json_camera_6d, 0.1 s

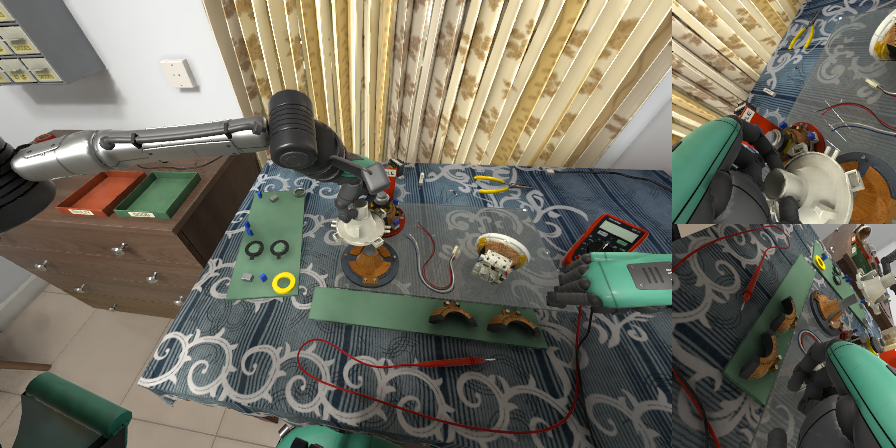R 382 133 405, 6 51 86, -99 -9 12, 23, tips 17 21 106, 17 73 107, 6 44 74, -10 40 66, -22 40 59. L 44 -24 460, 5 66 75, -68 57 -46, 12, tips 17 -28 107, 17 -65 108, 6 -45 62, -10 -43 55, -22 -42 51. Base. Head 18 36. Camera 474, -6 -68 -73
{"right": {"position": [0.382, 0.133, 0.405], "rotation": [-0.137, 0.857, -0.497, -0.989, -0.087, 0.123], "gripper": 0.023, "thumb": [0.017, 0.021, 0.106], "index": [0.017, 0.073, 0.107], "middle": [0.006, 0.044, 0.074], "ring": [-0.010, 0.040, 0.066], "little": [-0.022, 0.040, 0.059]}, "left": {"position": [0.044, -0.024, 0.460], "rotation": [0.732, 0.486, -0.477, -0.679, 0.569, -0.463], "gripper": 0.012, "thumb": [0.017, -0.028, 0.107], "index": [0.017, -0.065, 0.108], "middle": [0.006, -0.045, 0.062], "ring": [-0.010, -0.043, 0.055], "little": [-0.022, -0.042, 0.051]}, "base": [0.000, 0.000, 0.000], "head": [0.315, 0.627]}

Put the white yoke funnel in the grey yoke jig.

{"right": {"position": [0.382, 0.133, 0.405], "rotation": [-0.137, 0.857, -0.496, -0.989, -0.087, 0.123], "gripper": 0.022, "thumb": [0.017, 0.021, 0.106], "index": [0.017, 0.073, 0.107], "middle": [0.006, 0.043, 0.074], "ring": [-0.010, 0.040, 0.066], "little": [-0.022, 0.040, 0.059]}, "left": {"position": [0.063, -0.004, 0.465], "rotation": [0.796, 0.427, -0.428, -0.603, 0.613, -0.511], "gripper": 0.000, "thumb": [0.017, -0.033, 0.104], "index": [0.019, -0.057, 0.105], "middle": [0.006, -0.045, 0.062], "ring": [-0.010, -0.043, 0.056], "little": [-0.021, -0.041, 0.051]}, "base": [0.000, 0.000, 0.000], "head": [0.314, 0.627]}
